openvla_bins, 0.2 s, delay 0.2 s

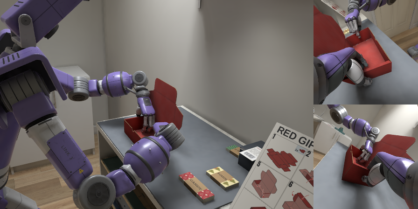R 4 151 1086, -8 65 75, -10 -76 64, 0, tips 16 39 122, 17 55 124, 6 45 63, -10 43 57. L -70 105 1258, -20 92 34, -54 -39 74, 40, tips 14 -18 125, 21 -72 125, 4 -73 124, -12 -68 121. Base. Camera 1411, 2 -93 -37

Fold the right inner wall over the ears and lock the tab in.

128 128 128 133 128 129 1 128 128 128 128 128 128 128 128 128 128 128 128 128 128 128 128 128 128 101 128 128 128 128 128 128 128 128 128 128 128 128 128 128 128
